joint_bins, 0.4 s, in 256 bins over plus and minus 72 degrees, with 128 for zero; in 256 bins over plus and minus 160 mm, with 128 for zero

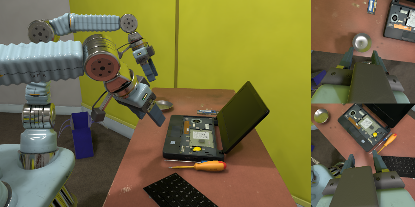R joints 8 18 29 80 -5 60 -39, 580 -100 144, 36 50 -79, 81 -58 0, 56. L joints -70 19 -83 85 5 66 -15, 535 289 145, 40 -1 -92, -3 -100 0, 57. Torso joints 246. Camera 666 -682 415, -11 92 -37, 99 12 -1

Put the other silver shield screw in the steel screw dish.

128 127 128 128 128 129 128 152 125 127 126 129 127 128 129 154 128
